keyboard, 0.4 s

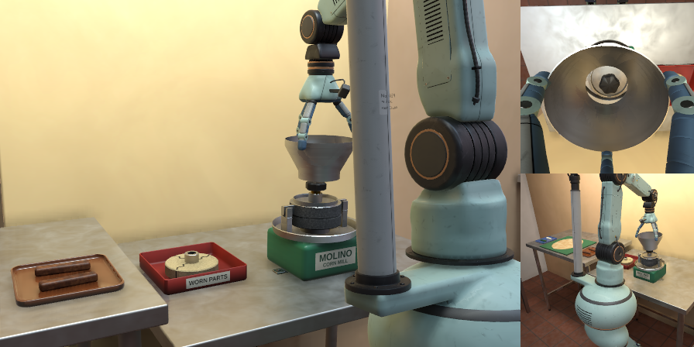R 136 135 1171, 1 100 0, -100 1 4, 142, tips 0 -85 144, 74 42 145, -73 41 144. Base. Camera 1232, 0 18 98, 100 -1 0

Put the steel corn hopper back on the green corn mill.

> a5 f36 s1 x4
